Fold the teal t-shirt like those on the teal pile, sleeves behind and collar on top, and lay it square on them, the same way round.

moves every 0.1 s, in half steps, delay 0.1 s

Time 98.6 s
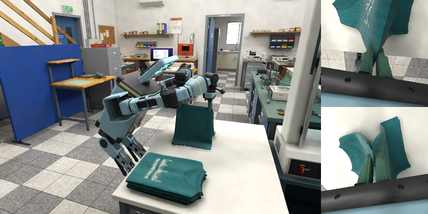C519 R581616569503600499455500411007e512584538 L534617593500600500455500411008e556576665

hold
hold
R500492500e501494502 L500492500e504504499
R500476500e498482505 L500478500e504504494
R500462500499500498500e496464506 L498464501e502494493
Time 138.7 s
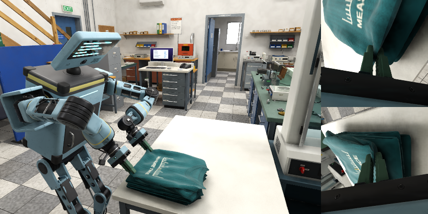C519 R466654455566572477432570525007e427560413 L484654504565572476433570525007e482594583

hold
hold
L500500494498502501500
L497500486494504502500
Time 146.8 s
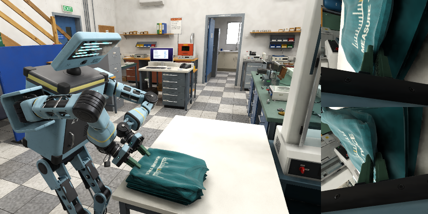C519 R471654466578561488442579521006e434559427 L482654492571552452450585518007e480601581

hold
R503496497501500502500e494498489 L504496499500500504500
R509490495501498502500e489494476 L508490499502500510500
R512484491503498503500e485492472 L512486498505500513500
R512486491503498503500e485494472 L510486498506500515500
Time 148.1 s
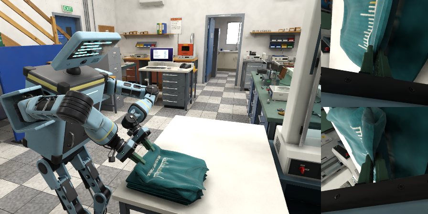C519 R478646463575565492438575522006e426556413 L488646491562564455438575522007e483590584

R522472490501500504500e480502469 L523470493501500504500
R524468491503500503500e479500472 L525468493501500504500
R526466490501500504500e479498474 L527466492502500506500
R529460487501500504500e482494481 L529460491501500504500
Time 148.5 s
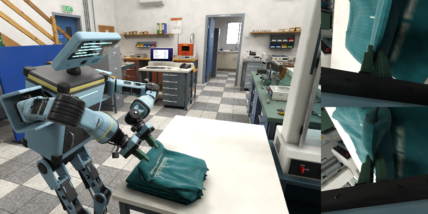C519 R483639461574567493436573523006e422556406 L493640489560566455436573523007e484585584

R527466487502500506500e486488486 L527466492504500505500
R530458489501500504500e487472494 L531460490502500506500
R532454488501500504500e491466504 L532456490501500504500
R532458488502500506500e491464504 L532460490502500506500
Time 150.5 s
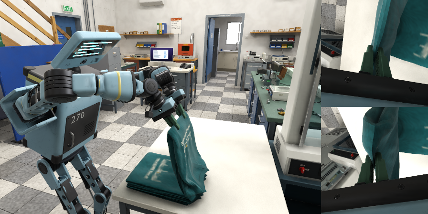C519 R517591449556583501420553529006e418536413 L527592476542582462421554529007e484556571

R512454493502502510500 L516454496505500509500
R511454494502500510500 L514454497505500509500
R507456495503500507500 L508458499505498509500e488472475
R501458497503500507500 L503458503503498507500
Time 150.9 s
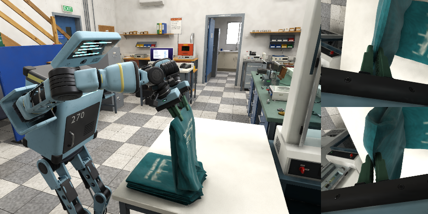C519 R520582448550587502417547530006e421536417 L530582475536586464417547530007e483552565

R499460498501500508500 L501460504503500507500
R499460498501502508500 L501462502505500507500
R499464498501502508500 L501466502505500507500
R499466498500500506500 L501468502504498505500
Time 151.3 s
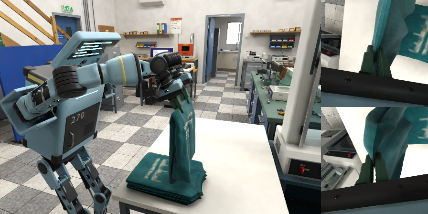C519 R520573448545589505415542531006e423534421 L530573475531589465415542531007e481547560

R499470498500500506500 L501472504504498505500
R499474498 L501476502
R499484498500502504500 L501486502501500502500
hold
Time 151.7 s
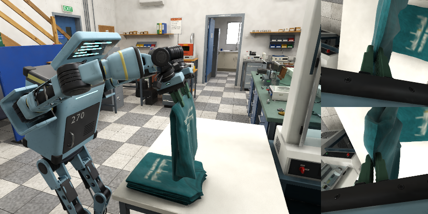C519 R521567448542591506413538531006e424533425 L530567475528590467413538532007e478543556

hold
hold
L501500502
R497500497
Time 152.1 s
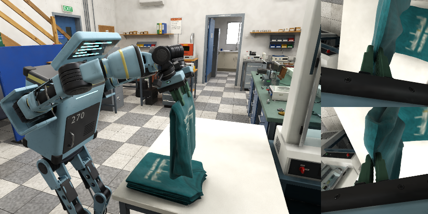C519 R521566448541591506413537532006e425533427 L530566475527590467413538532007e478543555

hold
hold
hold
hold
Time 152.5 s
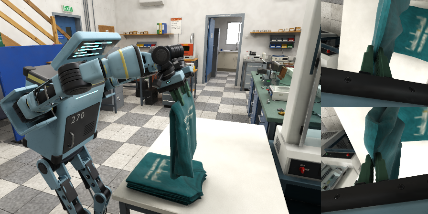C519 R520566448541591506413537532006e425533426 L530566475527590467413538532007e478543555

hold
hold
hold
hold
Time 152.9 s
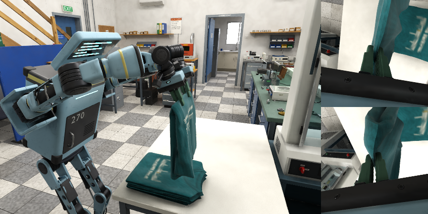C519 R520566448541591506413537532006e425533426 L530566475527590467413538532007e478543555

hold
hold
hold
hold
hold
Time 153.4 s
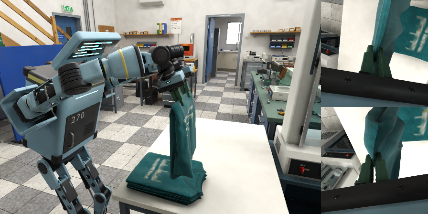C519 R520566448541591506413537532006e425533426 L530566475527590467413538532007e478543555

hold
hold
hold
R500498500505498502500 L500502500498502505500
R500498500512496504500 L500500500494504511500
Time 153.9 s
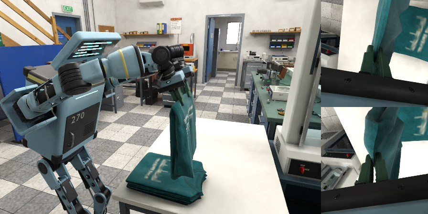C519 R520566448541591506413537532006e425533426 L530566475527590467413538532007e478543555

R500498500515496505500 L500500500492504514500
R502498499514496503500 L501502497492504514500
R516500496 L514502492
R524502491503500501500 L524502491
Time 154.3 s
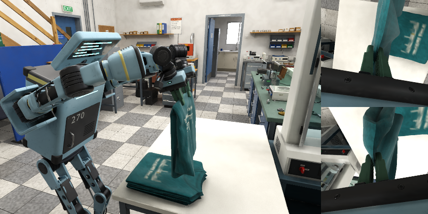C519 R521565448538591516411532532006e426536426 L530566475518590461411532532007e479545554

R502500499 L503500501
R470500511 L471500513
R454496515 L458498518e515496556
R482496505 L485498506
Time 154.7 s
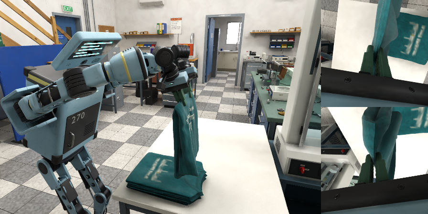C519 R521566448538591517411531532006e426536426 L531566475517590461411531532007e479545554

R524498489 L524500491
R545506483 L543506484
R517504494 L518502495
R474498510 L474496510
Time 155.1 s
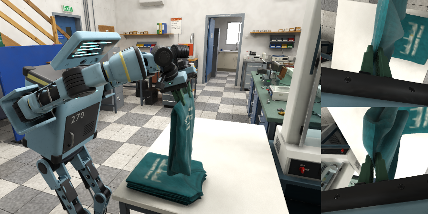C519 R523565447538591518410531532006e429538430 L533566474516590461411531533007e477544551

R452492514 L453494518
R481496505 L481498507
R525500488 L527502492
R547506482 L547506484
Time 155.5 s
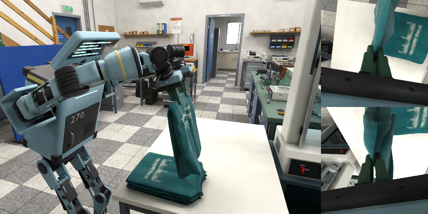C519 R518565449539591517411532532006e424535423 L527565476518590460411532532007e479545557

R517502494 L518504495
R472496511 L472496511
R450490515 L451492519
R481496505e486488486 L481496507
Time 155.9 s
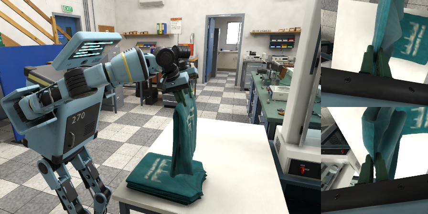C519 R521566448538591517411531532006e427536426 L531566474517590461411531532007e479545554

R527502487e521508537 L527502492e491492465
R547506482 L547506482
R515500494 L517500494
R471496509 L472498511
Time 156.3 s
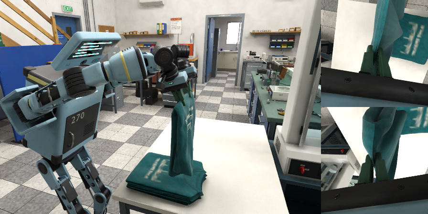C519 R523566447537591518410531532006e428537430 L533566474517590460411531533007e477544551

R452492514 L452494520
R482498505 L481498507
R528502489 L527504492
R547506482 L547506482
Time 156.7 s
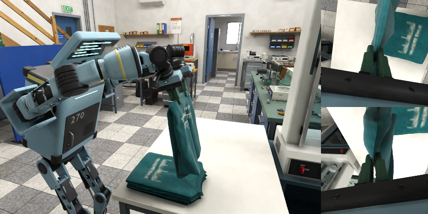C519 R518564449539591517411532532006e424534424 L527565476518590460411532532007e479545557

R515504494 L518502495
R472496511 L472496511
R450492515 L451494519e515496561
R482496505 L483498506
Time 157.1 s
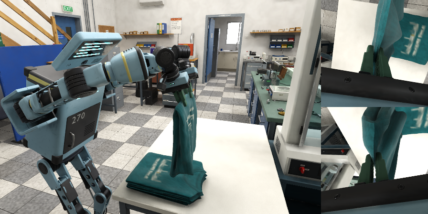C519 R521566448538591517411531532006e426536427 L531566474517590461411531532007e479545554

R527502487 L527502492
R547506482 L547506482
R515502494 L518502495
R472496511 L472496511
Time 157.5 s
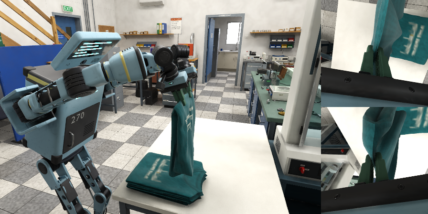C519 R523566447537591518410531532006e429537430 L533566474516590460411531533007e477544551

R450492515 L451494519
R477496507 L478498509
R514502492 L516502496
R524506491 L523506493
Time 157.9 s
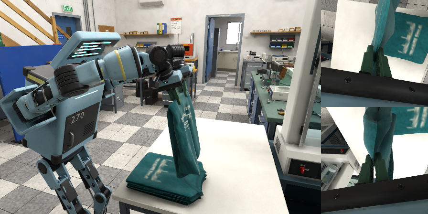C519 R517564449539591517411532532006e424534423 L527565476518590460411532532007e479545558

L512504498
R497496499493502498500 L499496503504498494500
R495494498488504496500 L497496503506496489500
R497498497485506495500 L499498503508496488500
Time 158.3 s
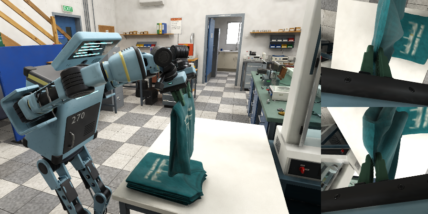C519 R521565448538591516411532532006e426536426 L530566475518590462411532532007e479545554

R500502496486506497500 L503502503508496488500
R501500497490502497500 L503502501507496491500
hold
R497500499498500501500
